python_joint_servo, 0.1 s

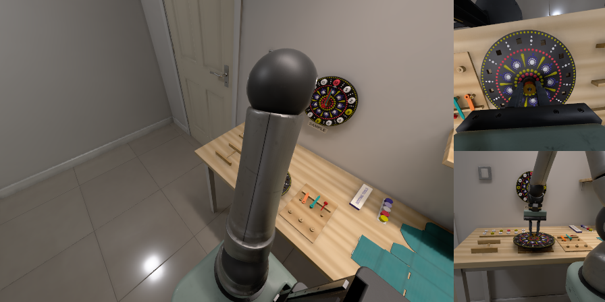R joints 52 17 -14 128 11 37 -163, 213 -340 67, 3 4 -100, 100 -2 3, 25. Torso joints 459. Base. Camera -7 97 672, 53 -46 -72, -66 -76 0
arm.servo_j([0.910, 0.304, -0.239, 2.227, 0.185, 0.650, -2.837])
arm.gripper.move(0.025)
torso.move(0.459)
base.move(0.000, 0.000, 0.000)

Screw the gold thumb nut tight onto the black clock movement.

arm.servo_j([0.887, 0.307, -0.249, 2.235, 0.157, 0.626, -2.801])
arm.gripper.move(0.000)
